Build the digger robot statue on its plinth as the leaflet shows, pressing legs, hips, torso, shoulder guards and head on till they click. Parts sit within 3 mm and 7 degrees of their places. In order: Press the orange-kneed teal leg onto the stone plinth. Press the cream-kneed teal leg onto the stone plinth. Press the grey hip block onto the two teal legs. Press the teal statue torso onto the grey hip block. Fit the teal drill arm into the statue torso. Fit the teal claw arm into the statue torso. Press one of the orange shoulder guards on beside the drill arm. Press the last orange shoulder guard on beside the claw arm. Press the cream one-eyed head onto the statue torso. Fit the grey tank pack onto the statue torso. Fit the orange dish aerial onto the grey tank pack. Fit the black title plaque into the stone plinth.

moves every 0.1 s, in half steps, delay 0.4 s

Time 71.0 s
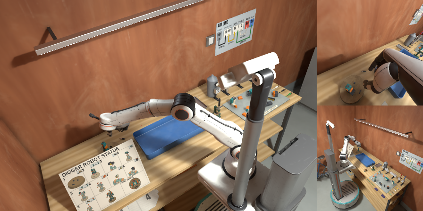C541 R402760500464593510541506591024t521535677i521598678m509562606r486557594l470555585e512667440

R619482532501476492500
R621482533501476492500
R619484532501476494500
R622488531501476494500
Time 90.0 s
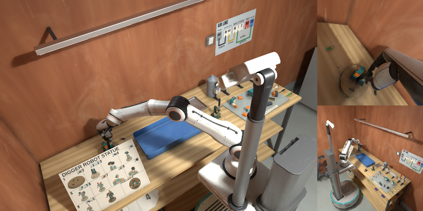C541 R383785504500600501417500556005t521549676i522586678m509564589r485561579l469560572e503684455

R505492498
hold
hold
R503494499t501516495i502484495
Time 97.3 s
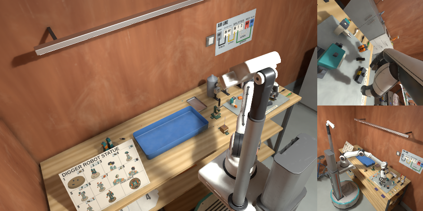C541 R672795581510591461597500525054t521515676i522618678m509562605r486557594l470555585e603692504

R502510496
R503522497
R503528497
R503528497
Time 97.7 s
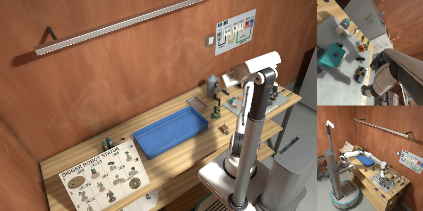C541 R672795581510591461597500525054t521515676i522618678m509562605r486557594l470555585e603692504

R502528496
R499524497t500505500i500497500
R499516497t500507500i500495500
R499508497t500506500
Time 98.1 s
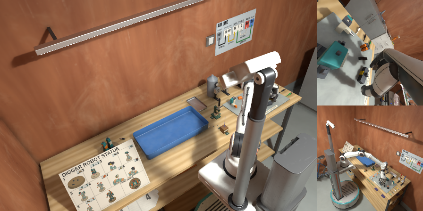C541 R673800581510591460597500525054t521515676i522618678m509562605r486557594l470555585e604694505

R499506497i500495500
Rt501504500
Ri501495500
R498506495t502505500i501495500
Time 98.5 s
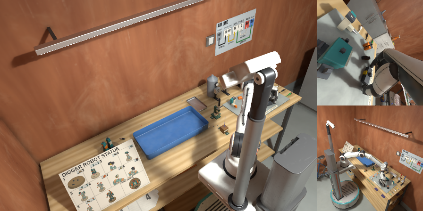C541 R673805581511591461597500525049t520519676i521616678m509562605r486557594l470555585e604697506

hold
Ri501495500
Rt502504500i501495500
Rt502505500
Ri501495500
Ri501495500
Rt502505500i501495500
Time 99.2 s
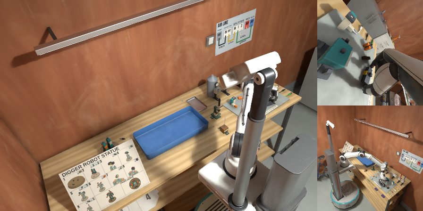C541 R673805581511591461597500526045t520521676i520614678m509562605r486557594l470555585e604697506

Ri501495500
Rt502505500i501495500
Rt502505500i501495500
Ri501494500
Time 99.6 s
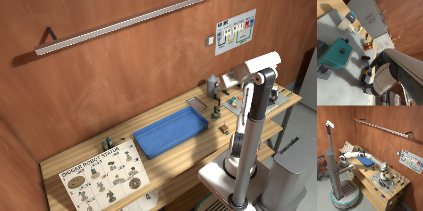C541 R673805581511591461597500526043t519523676i520613678m509562605r486557594l470555585e604697506

Rt502505500
Rt502501500i501499500
Rt503511499i502489499m500500498r500501498l500500498
Rt503521497i503479497m500499495r500500496l501500496
Rt504529494i504471494r500500496
Rm500500495r500500496l501501496
Rt504528494i504470494m500500495r500500496l501501496
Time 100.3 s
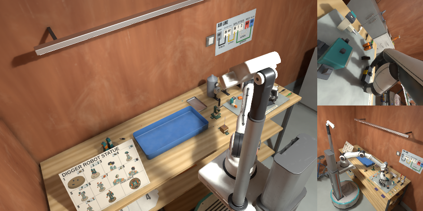C541 R673805581511591461597500526040t519525677i520611678m509562605r486557594l470555585e604697506

Ri504471494m500500496r500500496
R497504497m500500496r500501496l500501497
R497494497i503471494m500500496r500501496l500501497
R497476497m500500496r499501496l500501497
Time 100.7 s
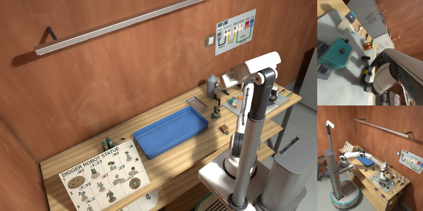C541 R673805581511591461597499525036t520528676i521609678m509561600r486557589l470556580e604697506

R497446497m500501497r499501497l500501497
R497420497500498500500
R487398494500494500500t502528494m500502498r500502498l500501498
R472386490499490502500
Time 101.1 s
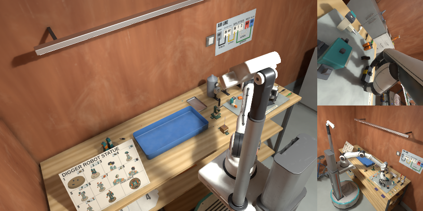C541 R673804581511591461597500525036t520528676i521609678m509561594r487558584l470557576e604697506

R443394482500480500500
R419418476500472500500r499502499
R402432470498466499500
R390440468497460501500
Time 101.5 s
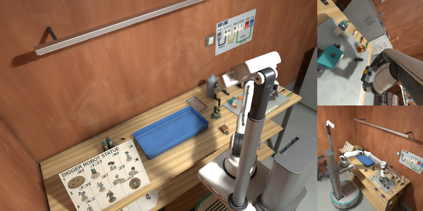C541 R672789580512591461596500528037t521528677i521609678m509563590r486559581l469559573e602687502

R375448461499456502500
R363454458499452502500
R354456454499448502500
R352462454497446501500
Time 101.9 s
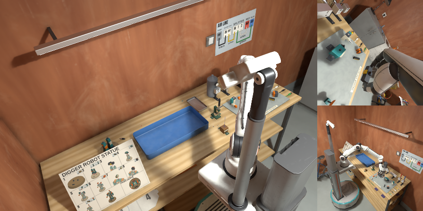C541 R656770576520591465589499546037t521528677i521609678m509564589r486561579l469559572e593665489

R350468453497446503500
R349472452498446504500
R349474452498444506500
R350478453498444506500
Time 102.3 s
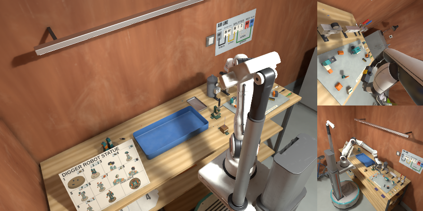C541 R628760568532591474566498575037t521528677i521608678m509564589r485561579l469559572e580647468

R352482455498446506500
R350486453497446503500
R350486453497444503500t501528494i504471494
R350488455498444506500
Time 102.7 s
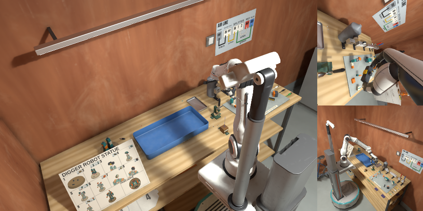C541 R595753559541591489528498596037t521528677i521608678m509564589r485561579l469559572e574639445

R352490455498444506500
R350492455496442505500
R352494454496442505500
R353496456498442506500
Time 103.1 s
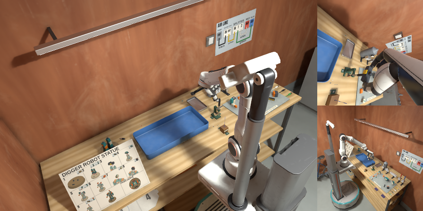C541 R563750550543590507486499599037t521528677i521608678m509564589r485561579l469559572e575637430

R352496455498442506500
R353498456496444505500
R353500456496444505500
R371502461498450506500
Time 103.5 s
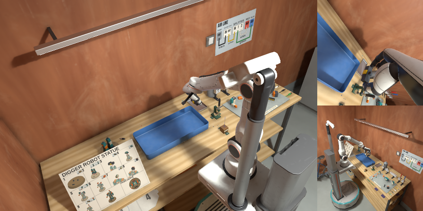C541 R530748541536590523446500584037t520528676i522609678m509564589r485561579l469559572e577637425

R385502468498456506500
R399504472498460506500
R407504473498462506500
R407504473498464506500
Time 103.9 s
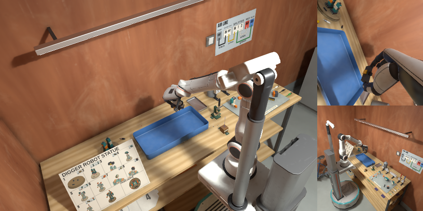C541 R498747532524591535416502554037t520528676i522609678m509564589r485561579l469559572e574637429

R405504472498464504500
R402504471498462504500
R398504469498460504500
R390506468498456504500
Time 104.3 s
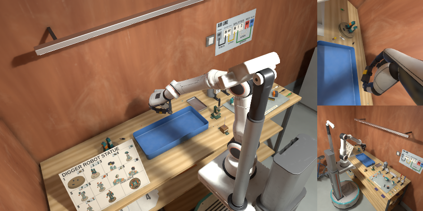C541 R475748526512591540404501526037t520528676i522609678m509564589r485561579l469559572e567638435

R374508465498450506500
R359512463498446506500
R354516461498444506500t504528494
R355522461498442506500
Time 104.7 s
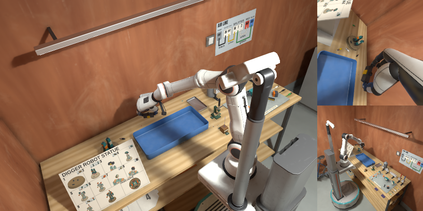C541 R453750520501591541400502499037t520528676i522609678m509564589r485561579l469559572e557641441

R367524464498446506500
R380528470498452506500
R396530473498458506500
R412534477498464506500
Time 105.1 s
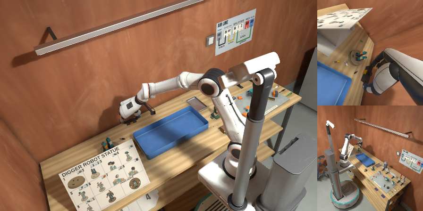C541 R424753511486591538408502461037t520528676i522609678m509564589r485561579l469559572e539649452

R422536479498468506500
R439544485498476504500
R456550490498484504500
R478540495500490504500
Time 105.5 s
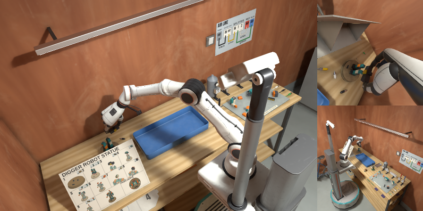C541 R396759504474592530428502431037t521528677i522608678m509564589r485561579l469559572e519667461

R494524499
R500508500
hold
hold
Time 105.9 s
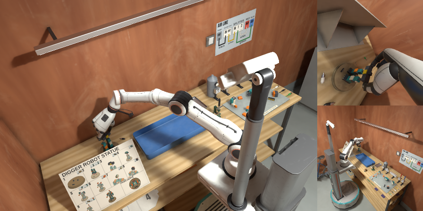C541 R382769500468592523442501419037t521528677i522608678m509564589r485561579l469559572e507687466

hold
hold
R504498500
R506496501
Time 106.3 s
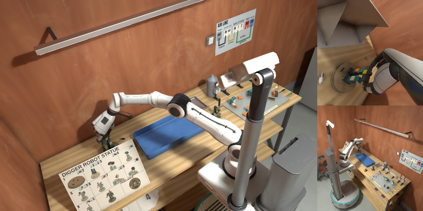C541 R381773500466591523443500418037t521528677i522608678m509564589r485561579l469559572e506690466

R506496501
hold
hold
hold
hold
